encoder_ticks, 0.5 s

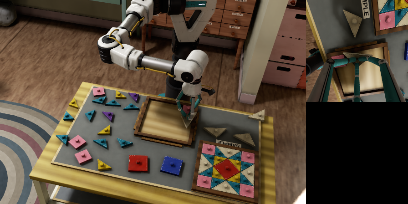R joints 88 37 -80 95 -95 96 -61, 536 -92 888, 0 0 -100, 48 -88 0, 9, tips 0 -10 199, 10 6 199, -10 6 199. Torso joints 289. Base. Camera 1578 -434 1992, -71 13 -69, 13 99 5
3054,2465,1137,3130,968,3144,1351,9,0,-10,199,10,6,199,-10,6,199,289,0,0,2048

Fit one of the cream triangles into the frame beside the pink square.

3045,2476,1129,3127,959,3129,1154,0,0,3,194,-8,-3,192,6,-4,192,289,0,0,2048
